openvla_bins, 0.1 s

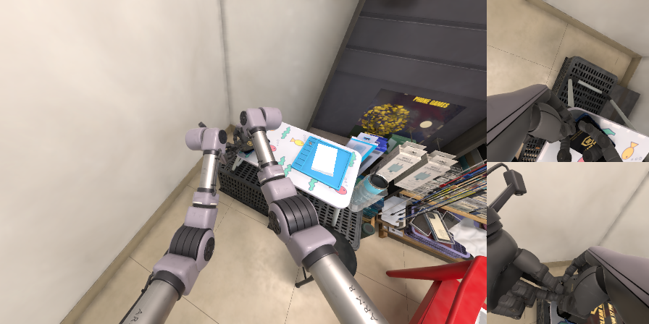R -20 -80 727, -24 69 68, -42 -70 57, 12, tips 15 27 124, 22 66 125, 5 43 74, -11 40 66, -27 37 60. L -32 -64 732, 79 -24 57, 30 -65 -69, 0, tips 15 -43 124, 21 -53 126, 5 -52 125, -12 -43 56, -28 -40 51. Base. Head -3 53. Camera 1149, 0 -60 -80

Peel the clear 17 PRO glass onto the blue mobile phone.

127 129 128 128 128 128 33 128 128 128 128 128 128 128 128 128 128 128 128 128 128 128 128 128 128 128 128 128 0 128 128 128 128 128 128 128 128 128 128 128 128 128 128 128 128 128 128 128 128
